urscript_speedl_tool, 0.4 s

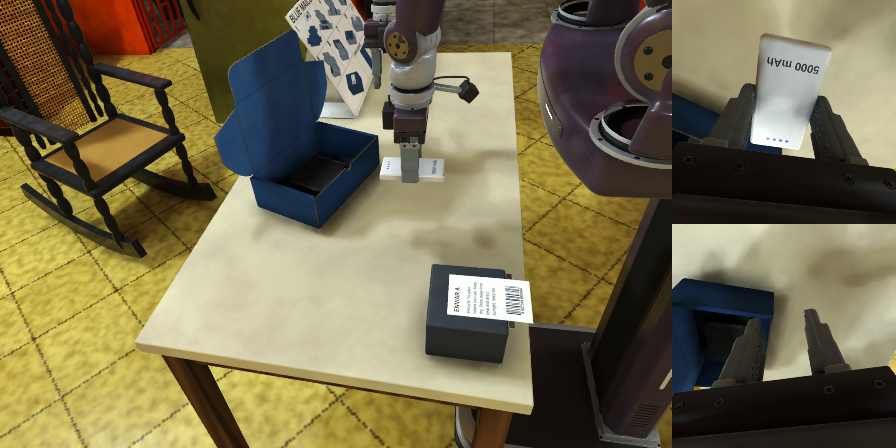R 65 457 960, -3 98 -18, 98 0 -20, 40. L 81 493 702, 0 100 1, -20 1 -98, 55. Base. Camera 634, -7 66 75, 99 11 0

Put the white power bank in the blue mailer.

speedl(in_tool([0.002, 0.005, -0.002, 0.00, 0.00, 0.00]), a=5) # right
rq_move(145) # right
speedl(in_tool([0.004, -0.002, -0.002, 0.00, 0.00, 0.00]), a=5) # left
rq_move(132) # left
set_base([0.029, 0.014, -0.082])
